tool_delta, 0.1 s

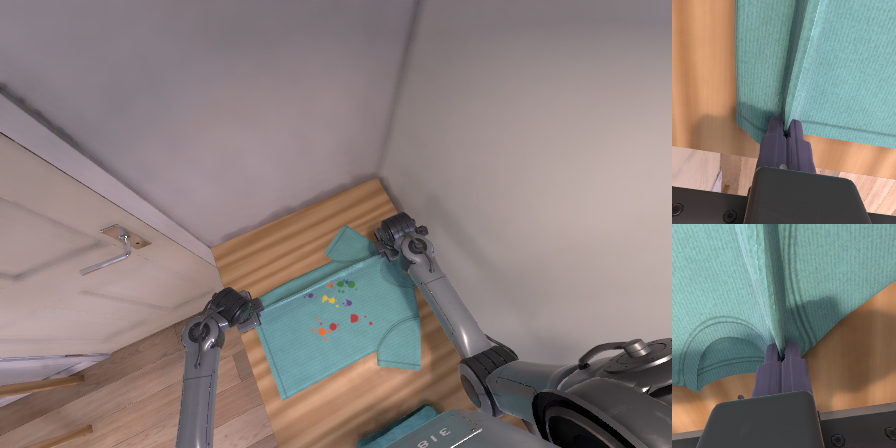R 152 912 261, 0 100 0, -42 0 91, 4. L -236 911 75, 1 100 0, 43 0 -90, 4. Base. Camera 959, 0 93 36, 100 0 0

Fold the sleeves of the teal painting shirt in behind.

R500490486500500500496 L500511486500500500501
